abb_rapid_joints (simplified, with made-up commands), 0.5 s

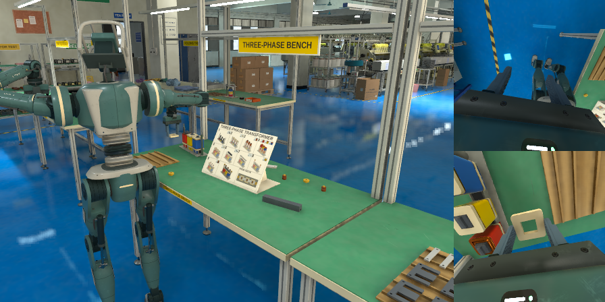R joints 54 79 -65 98 -98 80 14, 404 -455 932, 0 0 -100, -8 100 0, 58. L joints 126 71 -95 125 -64 107 -124, 318 289 1187, 0 0 -100, 0 -100 0, 71. Torso joints 457. Base. Camera -1655 348 1506, 82 -48 -30, -51 -86 0
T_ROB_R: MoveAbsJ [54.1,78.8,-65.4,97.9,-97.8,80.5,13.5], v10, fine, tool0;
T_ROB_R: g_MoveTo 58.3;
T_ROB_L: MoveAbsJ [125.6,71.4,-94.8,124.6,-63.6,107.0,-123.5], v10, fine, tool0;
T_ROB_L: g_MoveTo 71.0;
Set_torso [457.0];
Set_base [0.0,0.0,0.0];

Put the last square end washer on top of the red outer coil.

T_ROB_R: MoveAbsJ [62.5,72.5,-65.8,69.6,-96.8,85.4,-6.7], v300, fine, tool0;
T_ROB_R: g_MoveTo 52.4;
T_ROB_L: MoveAbsJ [125.5,71.5,-94.9,124.8,-63.8,106.8,-123.6], v10, fine, tool0;
Set_torso [458.6];
Set_base [0.2,0.0,0.0];
